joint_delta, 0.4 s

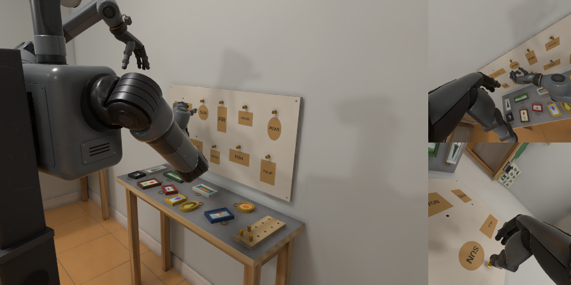R joints 42 10 -39 73 -40 -15 -19, 753 71 389, 99 -10 7, 10 99 1, 32, tips 17 23 124, 26 71 125, 6 71 125, -13 40 66. L joints 85 77 -39 103 -96 99 -136, 503 168 585, 0 0 -100, -100 0 0, 96, tips 17 13 122, 29 -106 123, 6 -107 125, -18 -107 121. Torso joints 687. Base. Camera -380 -667 596, 85 45 -26, 48 -88 2

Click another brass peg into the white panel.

R504489506481493508501499t500500500i500500500m500501500r500500500 L495501498492499494492500 B522500528
